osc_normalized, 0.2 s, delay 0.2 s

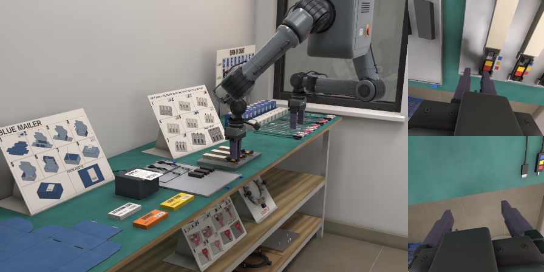R 251 -301 911, 0 0 -100, 0 -100 0, 94. L 353 155 856, 0 0 -100, -1 -100 0, 22. Base. Camera -551 2058 1476, 47 -85 -25, -87 -49 1

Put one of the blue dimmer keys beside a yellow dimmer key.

[0.000, 0.000, 0.000, 0.000, 0.000, 0.000, -1.00, -0.180, 0.202, -0.005, 0.001, -0.001, 0.013, 0.53, 0.000, 0.000, 0.000]
